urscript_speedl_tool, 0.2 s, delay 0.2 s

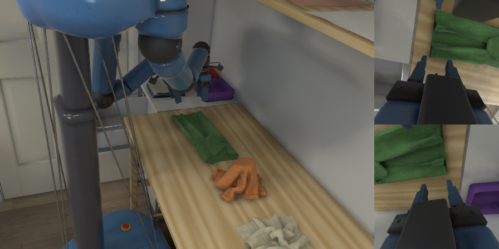R 127 771 1515, 11 99 -2, -39 6 92, 49. L 5 769 1476, 28 96 6, 40 -6 -91, 49. Base. Camera 1665, 4 52 85, 100 -7 0

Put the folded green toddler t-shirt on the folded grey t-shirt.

speedl(in_tool([0.007, 0.006, 0.082, 0.00, 0.00, 0.00]), a=5) # right
rq_move(122) # right
speedl(in_tool([-0.023, 0.000, 0.080, 0.00, 0.00, 0.00]), a=5) # left
rq_move(123) # left
set_base([0.000, 0.000, 0.00])
